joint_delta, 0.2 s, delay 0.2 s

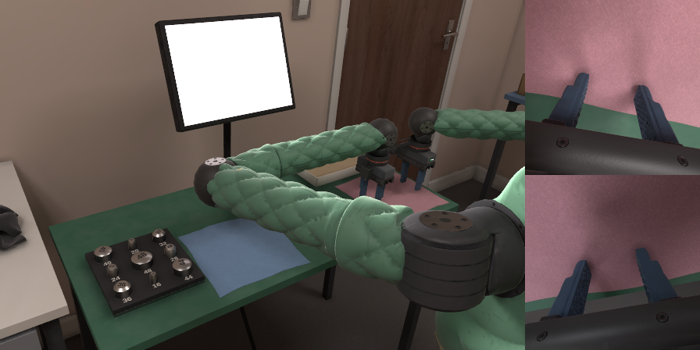R joints 85 49 -89 115 85 -89 -38, 698 -183 19, 0 0 -100, 97 25 0, 50. L joints 79 30 -84 114 81 -95 8, 653 -9 17, 0 0 -100, -97 -25 0, 50. Torso joints 475. Base. Camera -360 696 727, 83 -29 -48, -31 -95 4

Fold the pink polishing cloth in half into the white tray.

R495502498499495504497500 L497498498498497502500500 B500500500
